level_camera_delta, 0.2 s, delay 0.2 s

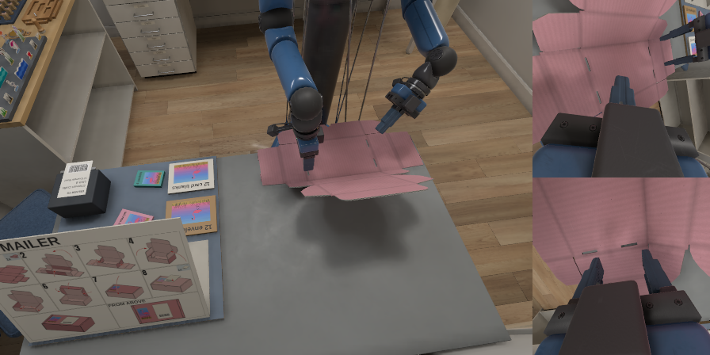R 102 699 477, 10 100 1, 13 0 -99, 62. L 325 653 545, -59 66 -47, -81 -49 32, 0. Base. Camera 761, -2 86 50, 100 2 0

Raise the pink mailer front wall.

R537517503500500496500 L484556593511514472500 B500500500
